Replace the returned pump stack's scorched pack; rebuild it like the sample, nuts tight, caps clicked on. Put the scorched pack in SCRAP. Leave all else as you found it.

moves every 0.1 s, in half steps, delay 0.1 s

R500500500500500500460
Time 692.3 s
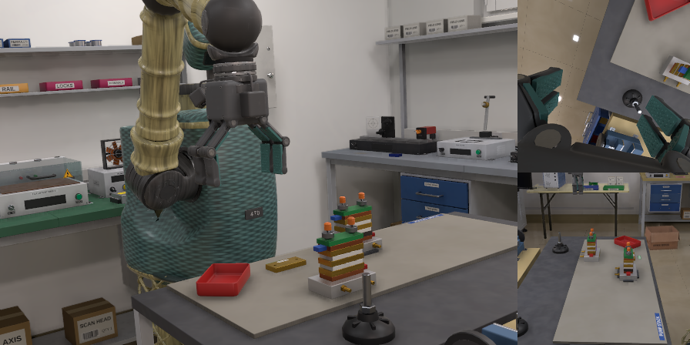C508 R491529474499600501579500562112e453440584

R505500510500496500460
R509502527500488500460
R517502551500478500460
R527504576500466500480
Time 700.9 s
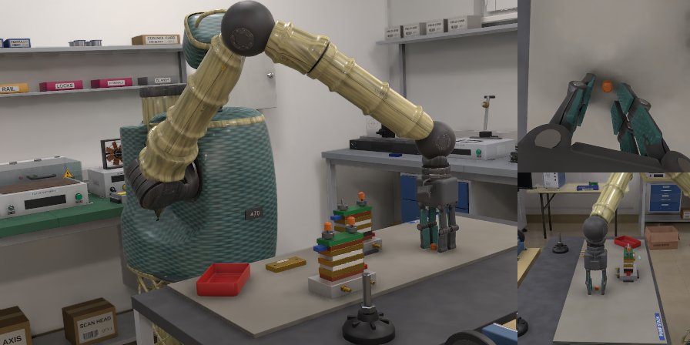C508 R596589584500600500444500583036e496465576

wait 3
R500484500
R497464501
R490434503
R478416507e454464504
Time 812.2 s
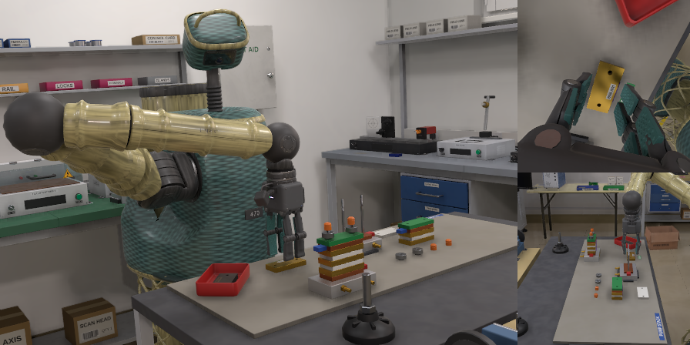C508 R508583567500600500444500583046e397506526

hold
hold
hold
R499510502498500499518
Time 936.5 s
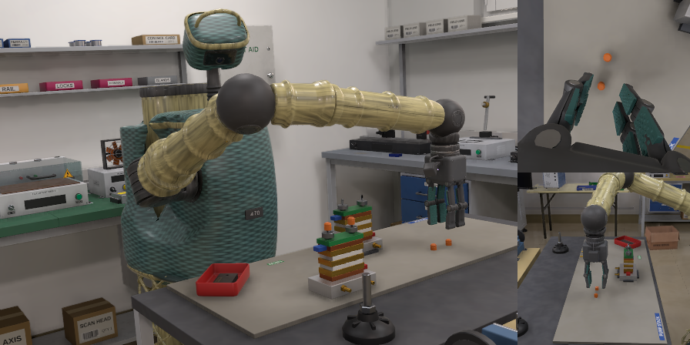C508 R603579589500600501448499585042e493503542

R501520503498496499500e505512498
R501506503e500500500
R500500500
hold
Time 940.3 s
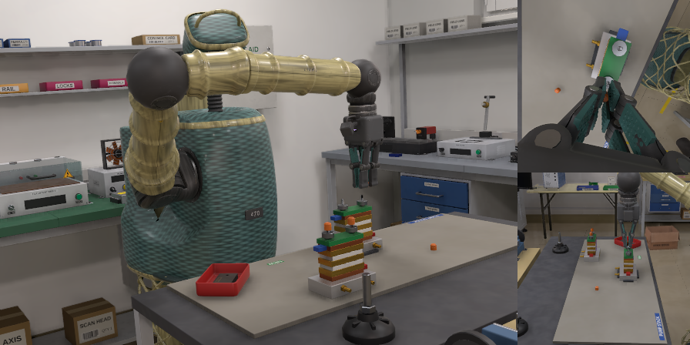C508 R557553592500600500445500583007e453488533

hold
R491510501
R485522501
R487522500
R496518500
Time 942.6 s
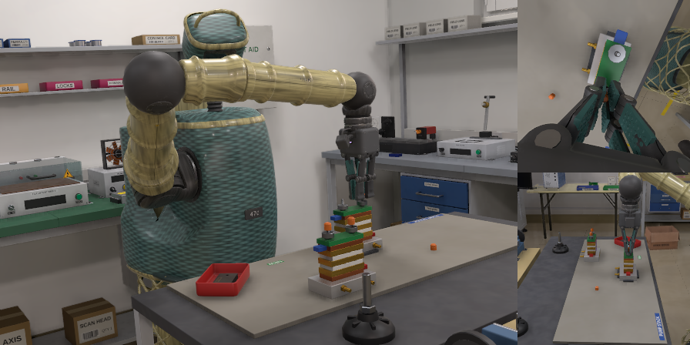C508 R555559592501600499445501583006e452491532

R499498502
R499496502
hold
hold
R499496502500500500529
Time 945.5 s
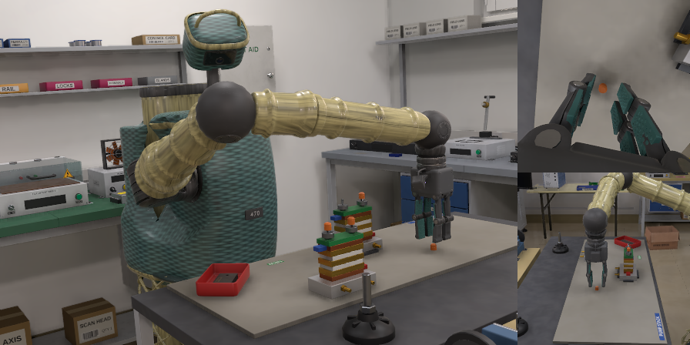C508 R593583582500600500444500583036e483506536

R501528498
R500530500
R500524500
R500512500
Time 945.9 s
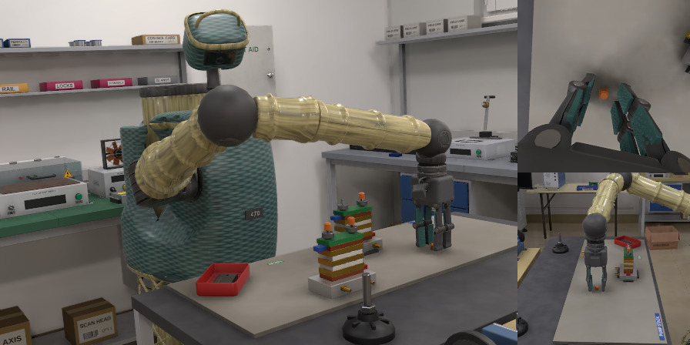C508 R593588581500600500444500583036e484508535

R500504500
hold
hold
R500500500500500500464
hold
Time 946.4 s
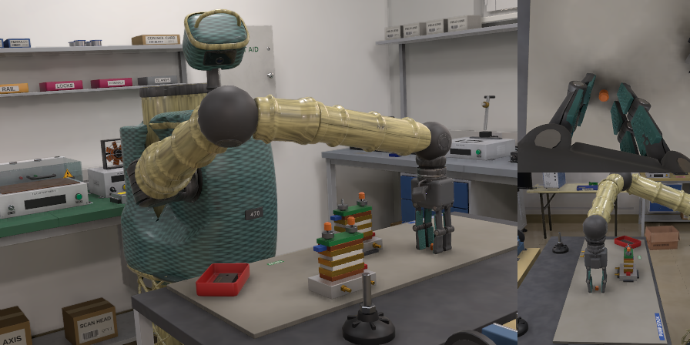C508 R593589581500600500444500583035e484508535

hold
hold
hold
hold
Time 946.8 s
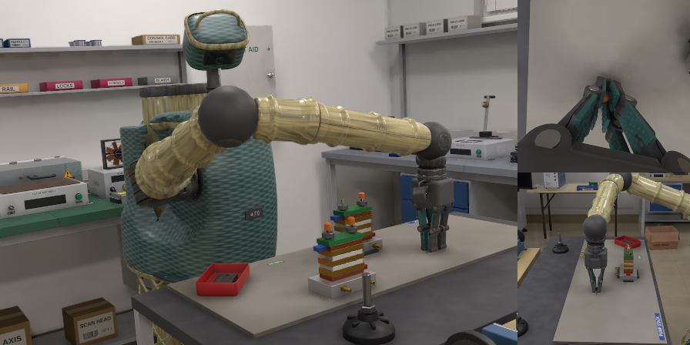C508 R593589581500600500444500583007e484508535

hold
hold
R499484502e498498499
R497466501e494490500
R489442502e484474503
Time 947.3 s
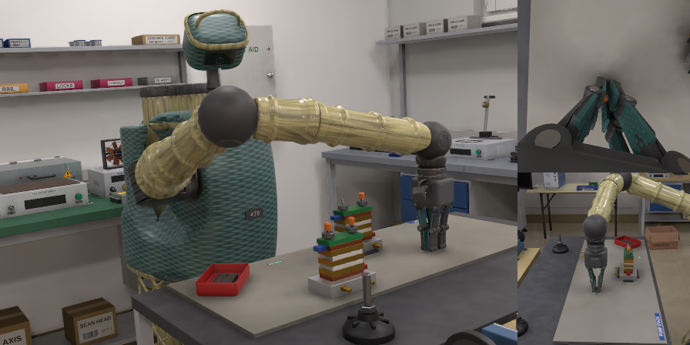C508 R593588581500600500444500583007e484508535

R478426502e471464502
R461420502e458462497
R445422503e446460495
R435428504e439462492
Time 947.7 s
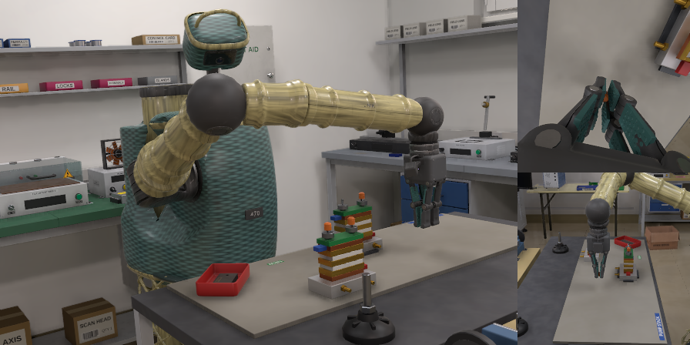C508 R588573582501600500444501583007e478501535

R428434505e433466490
R421444505e429470491
R417450505501502503500e424474491
R412456506e421480490
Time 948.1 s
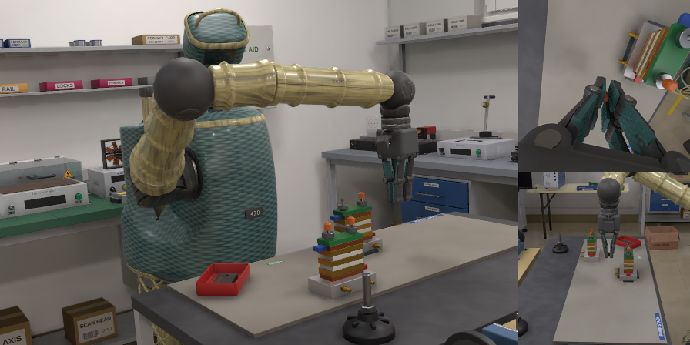C508 R572559583501600500444501583007e463493533

R411464505e419486489
R415478505e423492489
R423488506e431498489
R445504505
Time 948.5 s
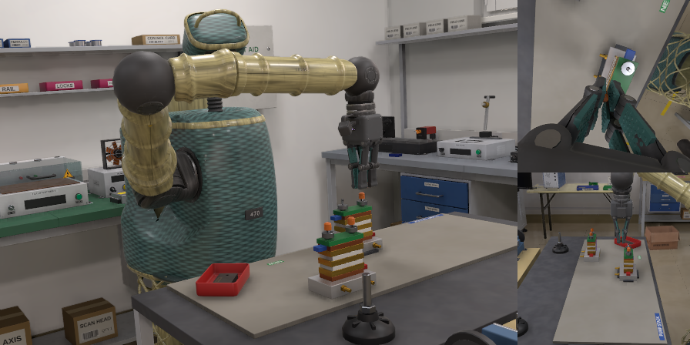C508 R553551584501600500445501583007e445490531

R469516503
R489514500
hold
hold
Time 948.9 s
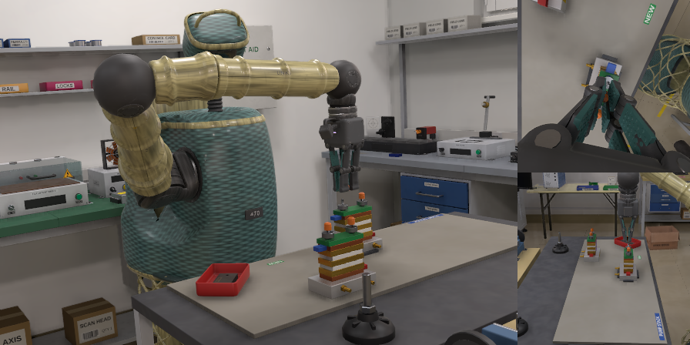C508 R545553584500600500445500583007e438491530

R491510501
R485522501
R487522500
R496520500
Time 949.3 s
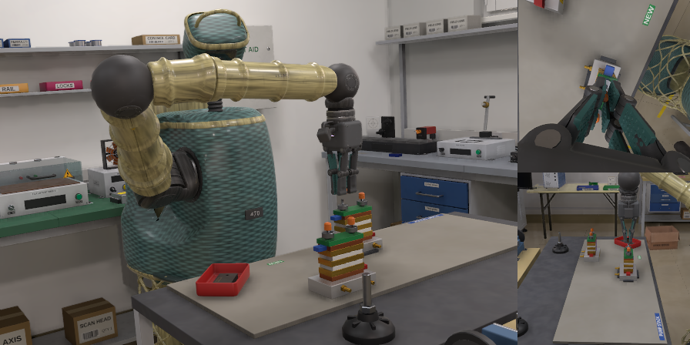C508 R543555584500600500445500583007e437492529

R499518502
R499516502
R500508500e502510494
hold
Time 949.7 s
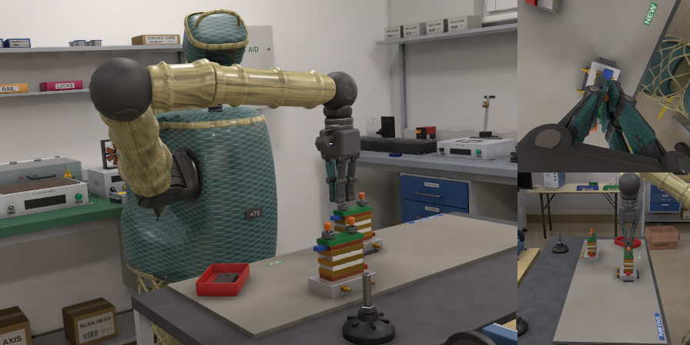C508 R542559584500600500445500583007e437493528

R500504500
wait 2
R500510500
R500518500
R500526500
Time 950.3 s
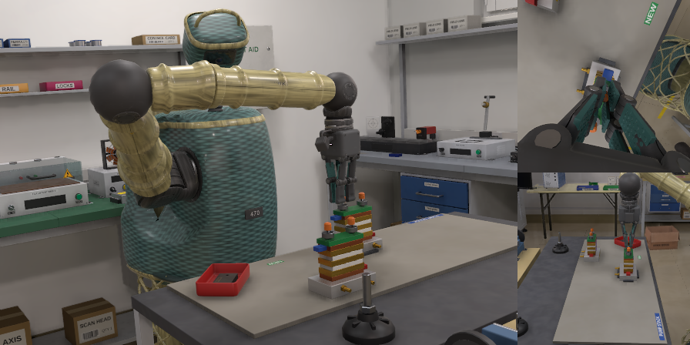C508 R542559584500600500445500583007e437494528

R500532500
R500538500
R500544500
R500546500
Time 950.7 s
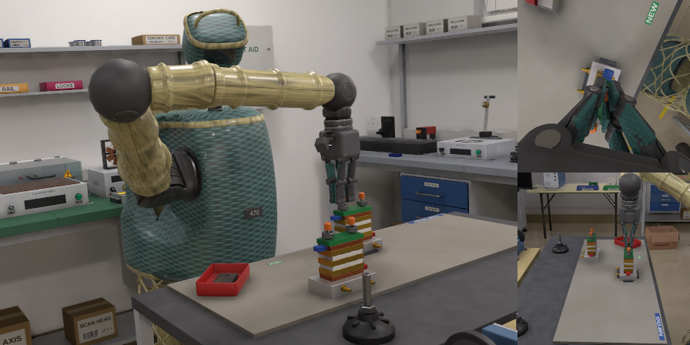C508 R542559584501600499445501583006e437493528

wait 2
R500536500
R500524500e505514493
R500514500
R500504500
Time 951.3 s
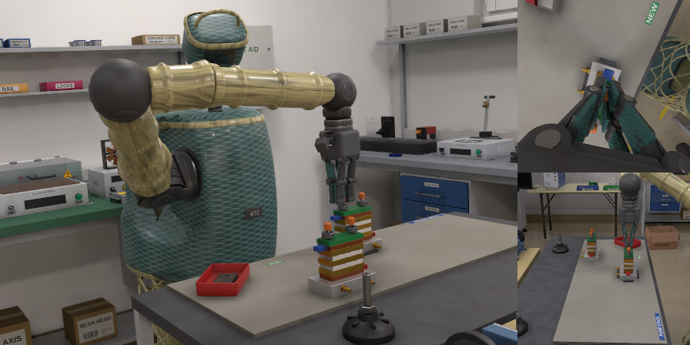C508 R543559584501600499445501583006e437494528

R500500500
R500496500
hold
hold
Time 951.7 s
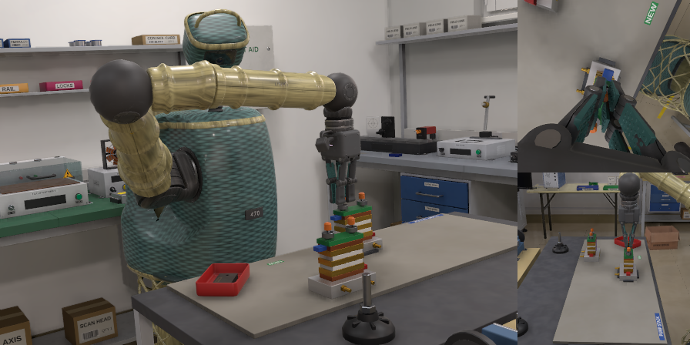C508 R543559584500600500445500583006e437493528

R500496500500500500529
hold
hold
hold
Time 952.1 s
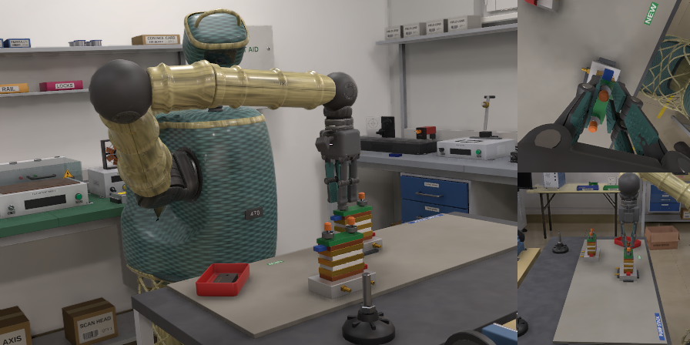C508 R542559584500600500445500583032e437493528

hold
hold
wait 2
R500486500
R498466499
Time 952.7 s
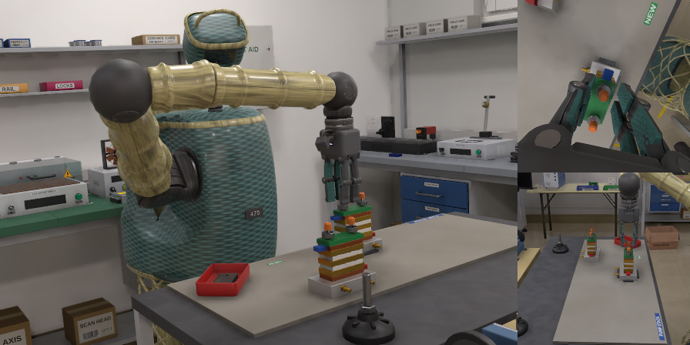C508 R542558584500600500445500583035e437493528

R491442497e482484508
R481428489e467484507
R461434473e445490503
R447450465e432498498
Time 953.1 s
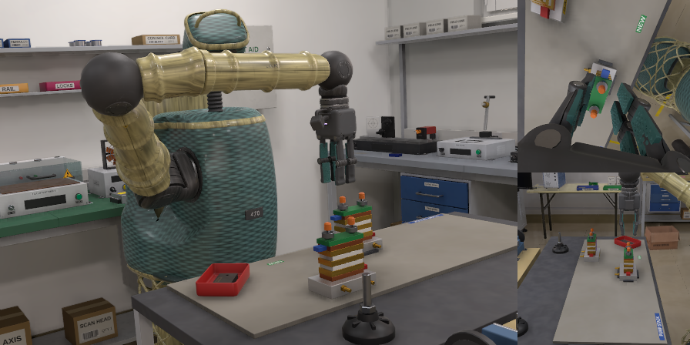C508 R539545582500600500445500583035e432490530

R452468469500500500500e441504497
R467480479e461504501
R486492491
hold
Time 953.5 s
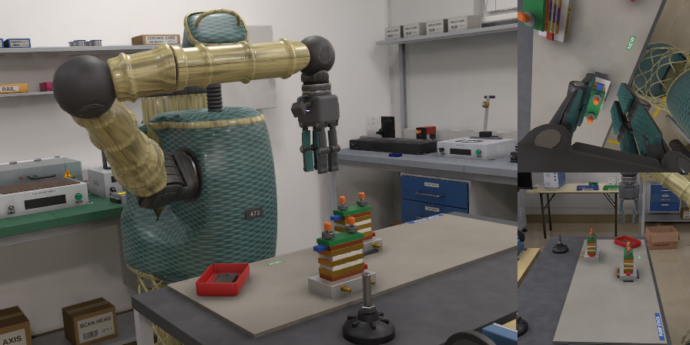C508 R530539576500600500445500583035e420490530

hold
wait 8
R500498500
hold
hold
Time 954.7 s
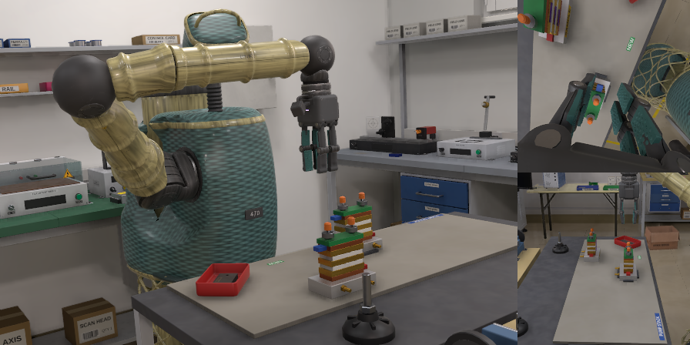C508 R530539576500600500445500583035e420490530

hold
hold
hold
hold
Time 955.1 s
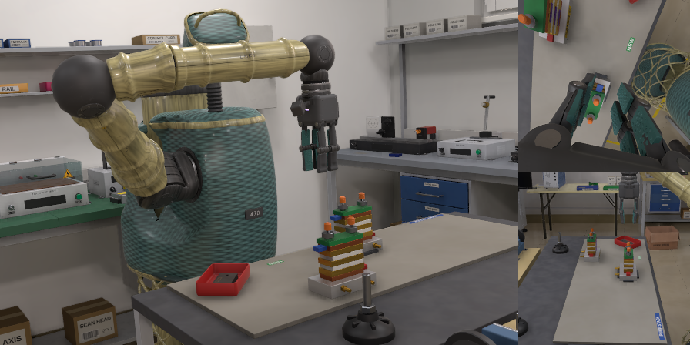C508 R530539576500600500445500583035e420490530

done
